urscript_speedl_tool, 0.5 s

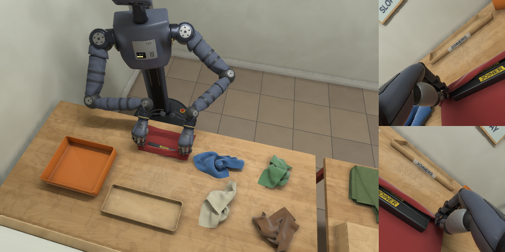R -273 1179 629, -8 94 -34, -23 -35 -91, 0, tips 15 39 125, 21 52 126, 4 50 125, -12 47 122, -27 49 110. L -54 1178 577, -9 94 -33, 23 34 91, 0, tips 16 -40 125, 22 -52 126, 3 -48 125, -12 -47 122, -28 -49 110. Base. Camera 1219, -1 85 53, 100 1 0

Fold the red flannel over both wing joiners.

speedl(in_tool([0.000, -0.005, 0.002, 0.02, 0.00, 0.00]), a=5) # right
rq_move(255) # right
set_thumb([0.000, 0.000, 0.000]) # right
set_index([0.000, 0.000, 0.000]) # right
set_middle([0.000, 0.000, 0.000]) # right
set_ring([0.000, 0.000, 0.000]) # right
set_little([0.000, 0.000, 0.000]) # right
speedl(in_tool([-0.001, 0.004, -0.001, 0.00, 0.00, 0.00]), a=5) # left
rq_move(255) # left
set_thumb([0.000, 0.000, 0.000]) # left
set_index([0.000, 0.000, 0.000]) # left
set_middle([0.000, 0.000, 0.000]) # left
set_ring([0.000, 0.000, 0.000]) # left
set_little([0.000, 0.000, 0.000]) # left
set_base([0.000, 0.000, 0.000])
